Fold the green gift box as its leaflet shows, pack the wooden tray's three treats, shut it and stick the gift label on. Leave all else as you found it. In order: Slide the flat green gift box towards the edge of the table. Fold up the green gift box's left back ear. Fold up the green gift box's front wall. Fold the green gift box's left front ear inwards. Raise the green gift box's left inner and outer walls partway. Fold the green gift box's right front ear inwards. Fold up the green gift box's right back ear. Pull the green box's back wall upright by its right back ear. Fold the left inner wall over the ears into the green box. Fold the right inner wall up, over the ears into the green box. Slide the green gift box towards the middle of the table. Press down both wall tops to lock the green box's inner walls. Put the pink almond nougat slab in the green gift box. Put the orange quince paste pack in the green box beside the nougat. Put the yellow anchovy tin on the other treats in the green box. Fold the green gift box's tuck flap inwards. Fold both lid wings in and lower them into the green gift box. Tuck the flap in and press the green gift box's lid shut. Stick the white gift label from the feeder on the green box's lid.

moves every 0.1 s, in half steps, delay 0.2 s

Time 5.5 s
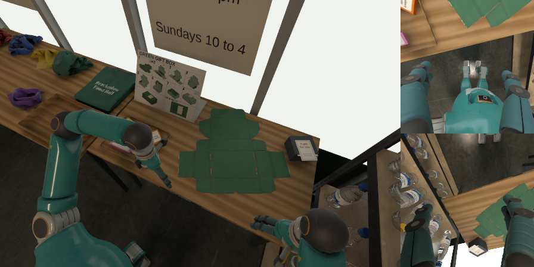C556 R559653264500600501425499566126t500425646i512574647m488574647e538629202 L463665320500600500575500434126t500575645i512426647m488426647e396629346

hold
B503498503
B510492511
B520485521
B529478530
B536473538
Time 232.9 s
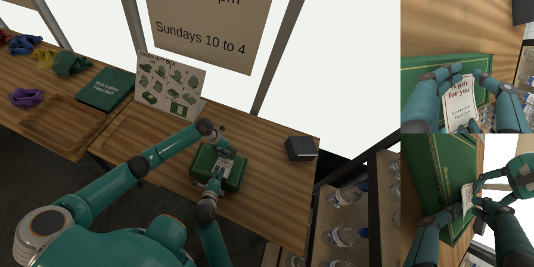C556 R527698334532547582517412544015t500483645i512516647m488515646e531709227 L539700357551586494578450462018t500518646i512483646m488484646e445671328

Rt500505500i500495500m500496500
Rt500505500i500495500m500496500
Rt500505500i500494500m500496500
Rt500504500m500496500 Lm500474505
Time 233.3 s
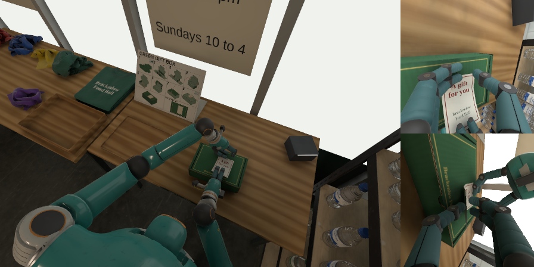C556 R527698334532547582517412544005t500489645i512510647m488511646e531709227 L539700357551586494578450462018t500518646i512483646m488483646e445671328

Rt500503500i500499499m500496500
Rt500503498i500497498m500499499 Lm500473504
Rt500505497i500495497m500498498
hold
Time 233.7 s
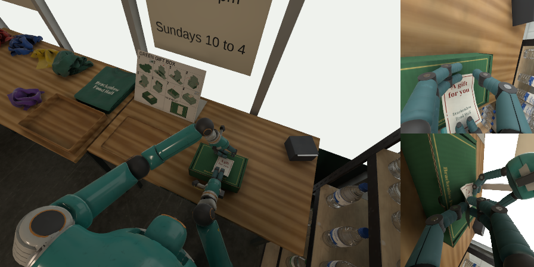C556 R527698334532547582517412544000t500492646i512507648m488508647e531709227 L539700357551586494578450462018t500518646i512483646m488483646e445671328

Rt500505498i500495499m500497499
Lm500473505
Rt500505498
Ri500495498m500497499
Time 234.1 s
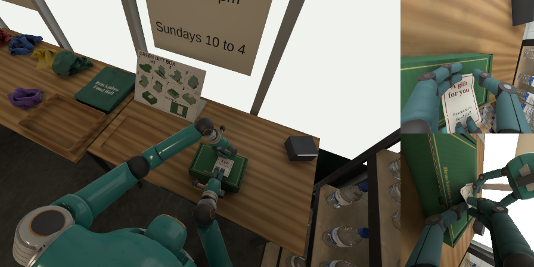C556 R527698334532547582517412544000t500493645i512507647m488508646e531709227 L539700357551586494578450462018t500518646i512483646m488483646e445671328

hold
Rt500506498
Rm500497499 L495516503
L496508502
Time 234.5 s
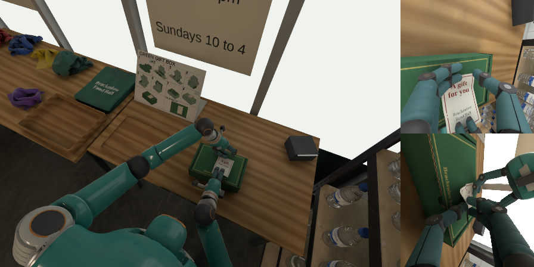C556 R527698334532547582517412544000t500493645i512506647m488507646e531709227 L539700357551585494578450462018t500518646i512483646m488483647e445671328

L496496502
L495486503
R501498502 L491482504500502500500m500479502
R502492504506498499500 L477484507m500487501
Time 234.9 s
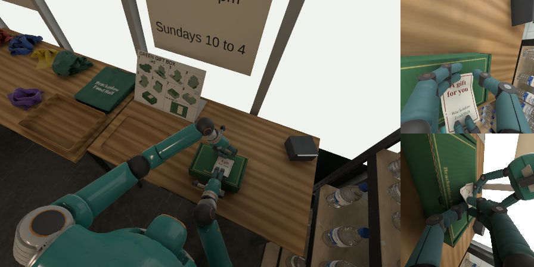C556 R527698334532547582517412544000t500493645i512506647m488507646e531709227 L539699357551586493578450463021t500518646i512483646m488478649e445670328

R503484505512498497500 L462484509m500496500
R503482505512498497500 L455484509m500514498
R502480508512498497500 L453484509m500521496
R504482509510498497500 L453484509m500519496e462502514
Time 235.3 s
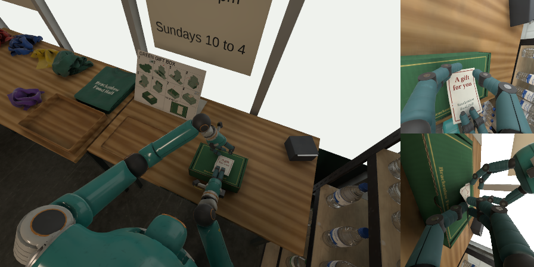C556 R527696335532543584516410540000t500493646i512506647m488507646e532709226 L534695358551586493578450462030t500518646i512483646m488460651e442670330

R505484511510498497500 L457486508
R506484513510498497500 L476494505m500505499
R506486513508498498500
R507486514508496498500e518494509
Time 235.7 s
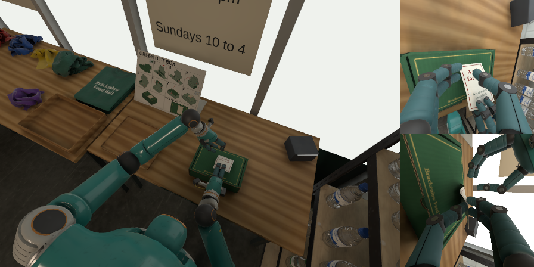C556 R528691337532535588513406533000t500493646i512506647m488507646e533709226 L524691360551586493578450462019t500518646i512483646m488481647e434671332

R505488515506496499500 L500502500
R503496510
hold
hold
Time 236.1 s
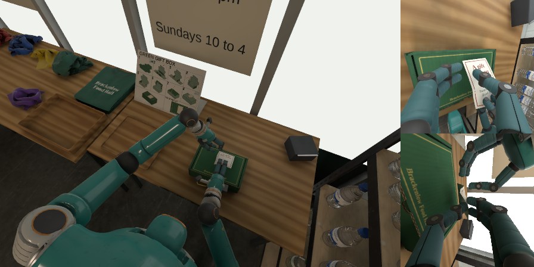C556 R529687340530530591511404527000t500493646i512506647m488507646e536708228 L524691360551586493578450462018t500518646i512483646m488483647e433671332

hold
hold
hold
hold
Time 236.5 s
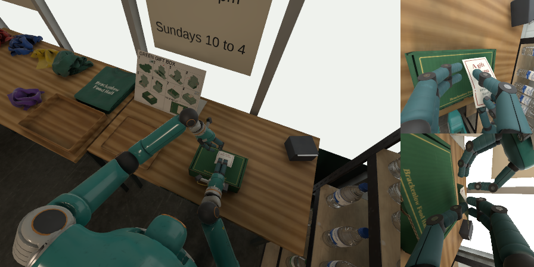C556 R529687340530529591511404527000t500493646i512506647m488507646e536708228 L524691360551586493578450462018t500518646i512483646m488483647e433671332

hold
R501512502
R501522502
R500526500496502502500
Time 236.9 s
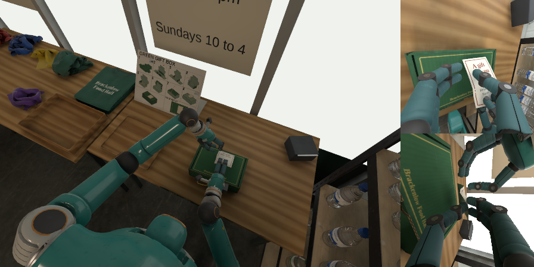C556 R529687340530529591511404527000t500493646i512506647m488507646e536708228 L524691360551586493578450462018t500518646i512483646m488483647e433671332

R499524498493502504500
R497522495488500503500
R496520493487500504500
R496518493485500505500
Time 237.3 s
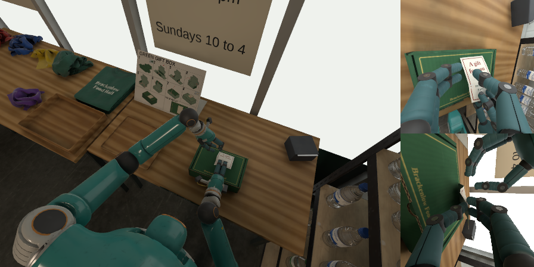C556 R529692340530532590512405530000t500493646i512506647m488507646e535709227 L524691360551586493578450462018t500518646i512483646m488483647e433671332

R497518495481500507500
R497516495479500508500
R498512496481498507500
R499508498
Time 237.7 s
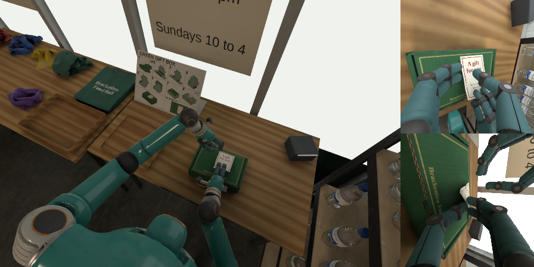C556 R529697339529543585516410540000t500493646i512506647m488507646e534708229 L524691360551586493578450462018t500518646i512483646m488483647e433671332

R500502500496500502500
hold
R500500500
L505502497498500501500
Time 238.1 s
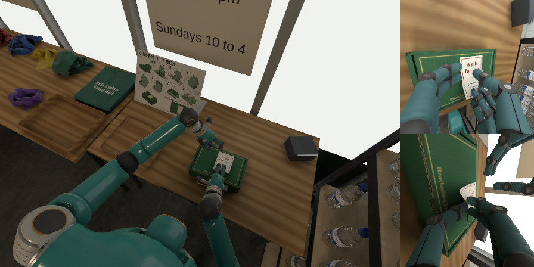C556 R529699338527551582519414548000t500493646i512506647m488507646e534708231 L524691360551586493578450462018t500518646i512483646m488483647e433671332

L533508486493500504500
L561514475487500506500
L567518474485500505500
L552520479487500504500
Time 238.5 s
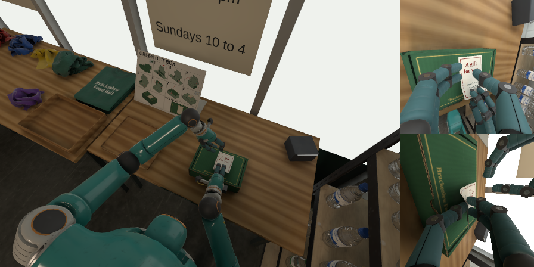C556 R528699338527551581519414548000t500493646i512506647m488507646e534708231 L526692359550586491578450463018t500518646i512483646m488483647e436670332

L528520489491500504500
L509522496495500503500
L502524499
L500526500
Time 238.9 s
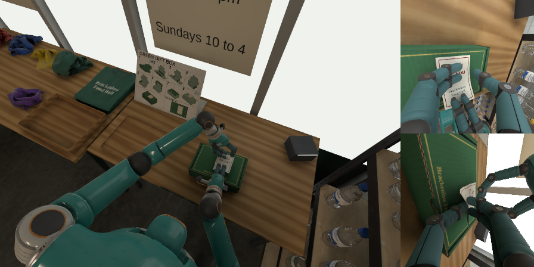C556 R529699338527552581519414548000t500493646i512506647m488507646e534708231 L537696354547587482580450468018t500518646i512483646m488483647e447666329

L500526500
L500526500
L500520500i500499501
hold
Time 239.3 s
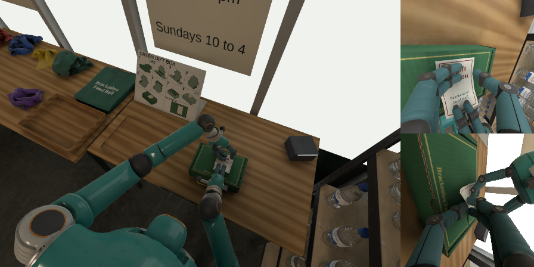C556 R528699338527551581519414548000t500493646i512506647m488507646e534708231 L537700354547587482580450468017t500518646i512483646m488484646e447668328

Li500495503m500495502
Li500493503m500493502
Li500492504m500492503
Li500491504m500491503
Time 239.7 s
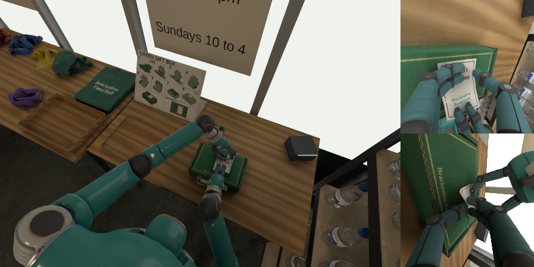C556 R528699338527552581519414548000t500493646i512506647m488507646e534708231 L537701354547587482581450468013t500518646i512488644m488488645e447668328

Li500490504m500491503
Li500489504m500490503
R501496502 Li500489504m500489504
Re507496505 Li500488504
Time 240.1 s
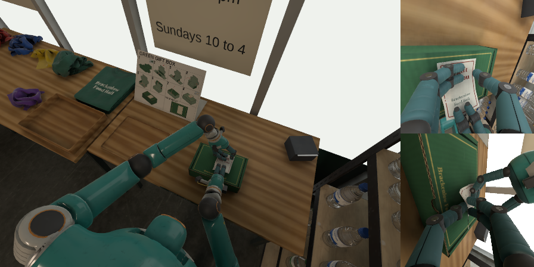C556 R528699338527552581519414548000t500493646i512506647m488507646e534708231 L537701354547587482581450468014t500518646i512487645m488487645e447668328

R501496502 Li500488504m500488504
R503498501 Li500487504
Li500487504m500488503
hold
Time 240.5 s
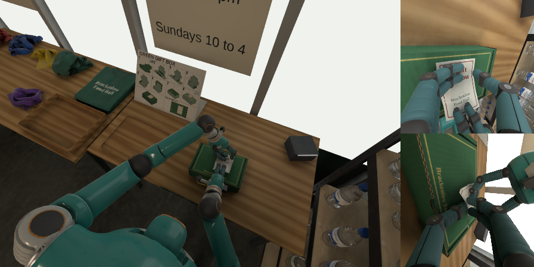C556 R528698338527551581519414548000t500493646i512506647m488507646e535707232 L538701354547587482580450468016t500518646i512486646m488485646e447668328

Rt500503498i500498499m500498499 Li500486504m500487503
Rt500501500i500499500m500499500 Li500486504
Rt500499500i500501500m500501500 Li500485504
Rt500497500i500503500m500503500 Lm500487504
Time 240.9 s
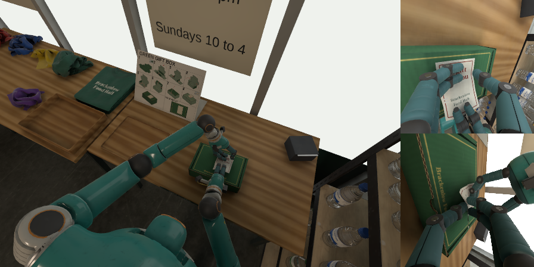C556 R529698338527551581519414548000t500493646i512506647m488507646e535707232 L538701354547587482580450468016t500518646i512485646m488485646e447668328

Rt500496500i500504500m500504500 Li500485504
R501500502t500492500i500508500m500508500 Lm500487504
Rt500491499i500508499m500506500 Li500485504
Rt500492499 Li500485504m500487503
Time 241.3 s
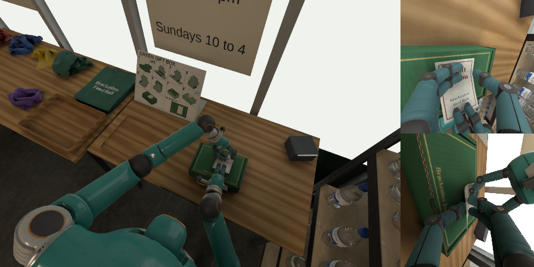C556 R529698338527551582519414548002t500490646i512509647m488510646e535707232 L538701354547586482580450468017t500518646i512484646m488484646e447668328

Rt500495499i500503500
Li500484504
Lm500486503
Rt500501499
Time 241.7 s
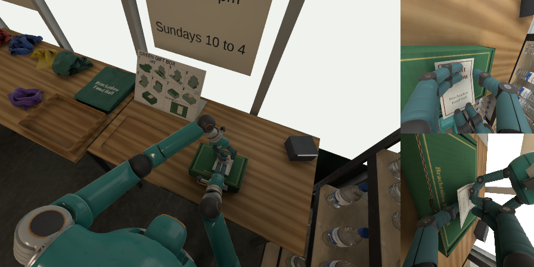C556 R529698339527551581519414548018t500480646i512516646m488515646e535707232 L538701354547586482580450468018t500518646i512484646m488483647e448668328

Rt500502499
Rt500503500i500499500
Rt500503500
Rt500503500 Li500484504
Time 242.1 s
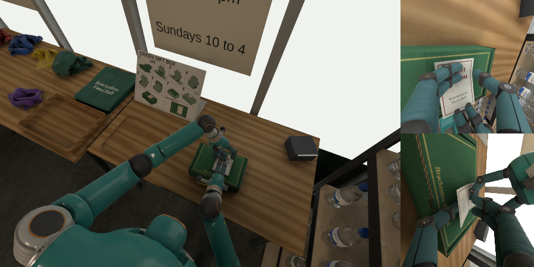C556 R529698339527551582519414548019t500480645i512517647m488515646e535707232 L538700354547586482580450468018t500518646i512483646m488483647e448668328

R501500502491500504500
R501500502479500508500t500502500
R501498502473500509500
R501500502471500510500 Lm500487503
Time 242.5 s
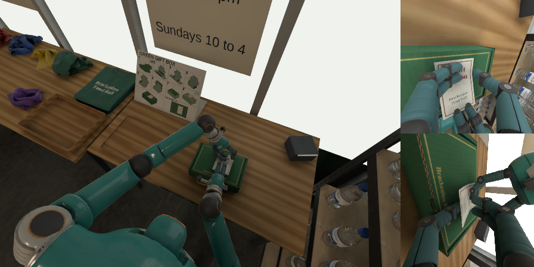C556 R529698338526554580520416550016t500482645i512516647m488515646e535707233 L538700354547586482580450468018t500518646i512483647m488483647e448668328

R501500502472500511500
R501500502472500511500
R500500500474500510500
R500500500474500510500
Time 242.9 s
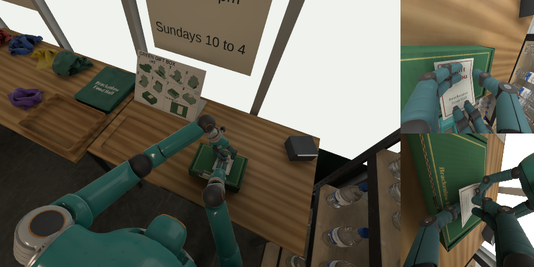C556 R529699338521570568526429565014t500484646i512516647m488515646e533704243 L538700354547586482580450468018t500518646i512483647m488483647e447668328

R499500498481500507500t500499500
hold
hold
hold
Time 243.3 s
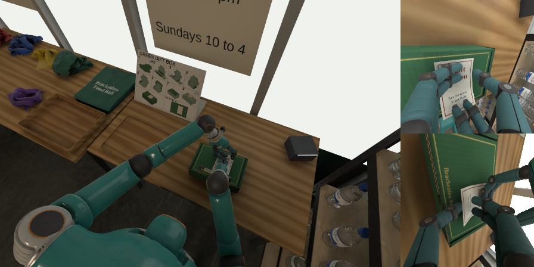C556 R528699338516582555531443577014t500484645i512516647m488515646e532700252 L538700354547586482580450468018t500518646i512483647m488483647e448668328

Li500484504
hold
R502502504 Lm500488503
R502504504
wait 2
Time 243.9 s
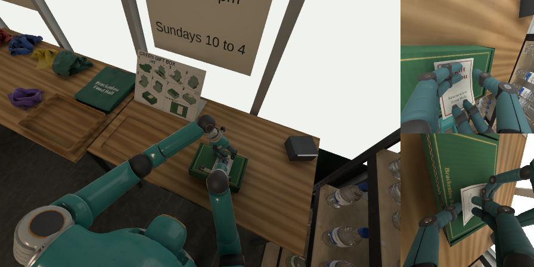C556 R528699338516583554531444577015t500483645i512516647m488515646e532700252 L538700354547586482580450468018t500518646i512483647m488482647e447668328

hold
R497504495496500502500
R495506485495500503500
R493504481498500501500
